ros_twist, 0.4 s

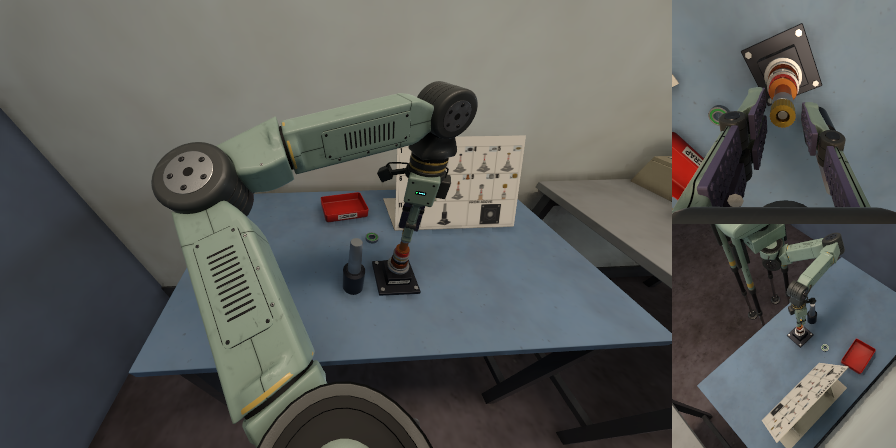R 625 -124 988, 0 0 -100, -97 25 0, 31. Base. Camera 240 7 1328, 75 7 -66, 9 -100 0

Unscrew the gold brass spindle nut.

twist: {linear: {x: 0.002, y: 0.001, z: -0.001}, angular: {x: -0.01, y: 0.00, z: -2.23}}
gripper: {position: 0.031}
cmd_vel: {linear: {x: 0.000, y: 0.000}, angular: {z: 0.000}}
